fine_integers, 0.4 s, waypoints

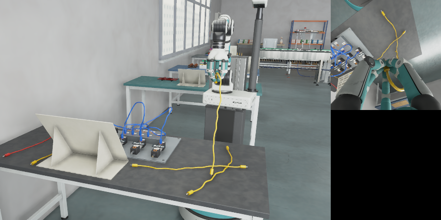R 612 102 1252, 10 2 -99, 96 26 10, 10, tips 0 -12 145, 11 -4 146, 9 10 145, -9 11 146, -12 -4 146. Base. Camera 1969 466 1499, -87 -41 -29, -43 90 1
61191,10240,125204,18612,24444,1178,1020,0,-1166,14469,1077,-360,14591,876,1018,14524,-861,1129,14569,-1176,-384,14637,0,0,0

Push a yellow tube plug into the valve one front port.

64196,11232,134161,17055,23724,3387,1398,100,830,13070,-2013,734,11899,-1213,-1360,12134,1224,-1483,11968,2315,614,11640,-11,3,0
